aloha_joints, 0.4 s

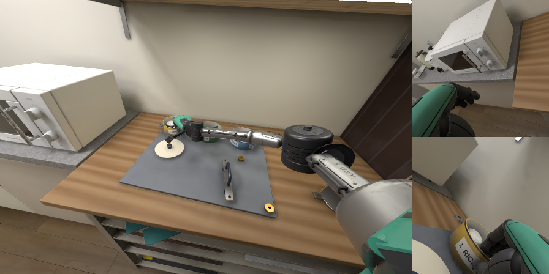R joints 85 34 -95 72 10 -31 78, 754 -144 48, 53 1 -85, 83 18 52, 0, tips 15 44 122, 17 58 124, 4 56 124, -12 60 121, -28 55 109. L joints 101 84 -54 124 84 -97 46, 419 331 313, 0 0 -100, -98 -17 0, 96, tips 15 12 123, 21 -106 124, 4 -106 125, -13 -107 122, -28 -104 102. Torso joints 224. Base. Camera 151 -34 459, 74 -32 -59, -36 -93 5
[1.762, 1.473, -0.942, 2.169, 1.461, -1.697, 0.808, 1.00, 0.015, 0.012, 0.123, 0.021, -0.106, 0.124, 0.004, -0.106, 0.125, -0.013, -0.107, 0.122, -0.028, -0.104, 0.102, 1.485, 0.591, -1.652, 1.258, 0.169, -0.544, 1.366, 0.00, 0.015, 0.044, 0.122, 0.017, 0.058, 0.124, 0.004, 0.056, 0.124, -0.012, 0.060, 0.121, -0.028, 0.055, 0.109, 0.224, 0.000, 0.000, 0.000]

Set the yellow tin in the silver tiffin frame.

[1.762, 1.475, -0.942, 2.170, 1.463, -1.697, 0.808, 1.00, 0.015, 0.012, 0.123, 0.021, -0.106, 0.124, 0.004, -0.106, 0.125, -0.013, -0.107, 0.122, -0.028, -0.104, 0.102, 1.529, 0.605, -1.680, 1.289, 0.201, -0.558, 1.366, 0.00, 0.018, 0.066, 0.111, 0.020, 0.044, 0.119, 0.005, 0.050, 0.121, -0.012, 0.057, 0.120, -0.028, 0.056, 0.110, 0.224, 0.000, 0.000, 0.000]
